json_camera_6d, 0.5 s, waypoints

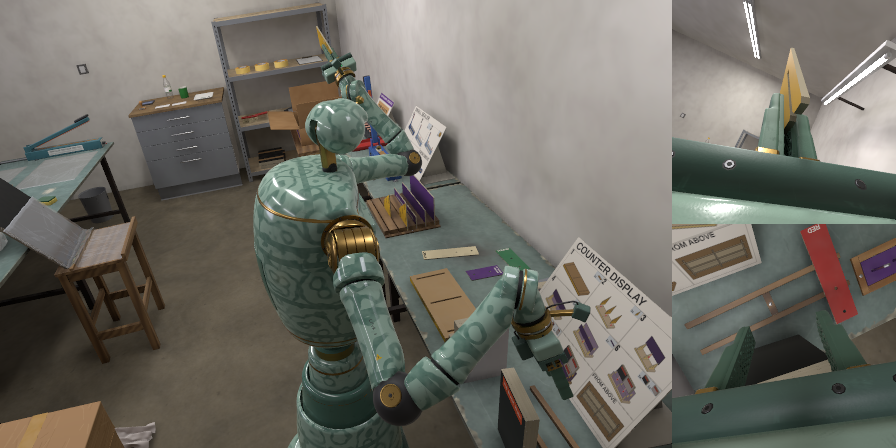R 420 295 874, 46 86 24, -7 30 -95, 60. L -33 -606 1591, -45 -84 31, 89 -45 5, 3. Base. Camera 933, -13 -87 -48
{"right": {"position": [0.420, 0.295, 0.874], "rotation": [0.886, -0.422, -0.193, -0.066, 0.299, -0.952], "gripper": 0.060}, "left": {"position": [-0.033, -0.606, 1.591], "rotation": [-0.102, -0.294, -0.950, 0.890, -0.455, 0.045], "gripper": 0.003}, "base": [0.000, 0.000, 0.000]}

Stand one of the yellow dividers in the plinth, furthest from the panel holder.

{"right": {"position": [0.420, 0.295, 0.874], "rotation": [0.886, -0.422, -0.193, -0.066, 0.299, -0.952], "gripper": 0.060}, "left": {"position": [0.089, -0.607, 1.541], "rotation": [-0.533, -0.148, -0.833, 0.840, -0.207, -0.501], "gripper": 0.000}, "base": [0.000, 0.000, 0.000]}
